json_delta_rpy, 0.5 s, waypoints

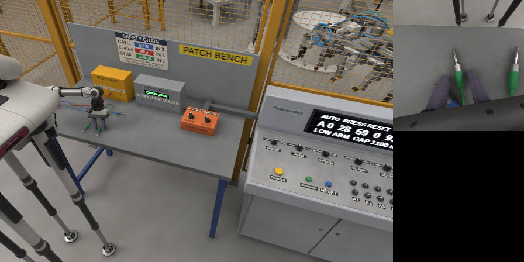R 511 -85 916, -41 -12 -90, -29 96 0, 34. Base. Camera -384 -934 1994, 69 18 -70, 29 -96 4

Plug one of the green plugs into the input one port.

{"arm": {"position": {"x": 0.0, "y": 0.0, "z": 0.3}, "grip": 0.00}, "base": {"forward": -0.1, "left": 0.1, "turn_left": 0.0}}
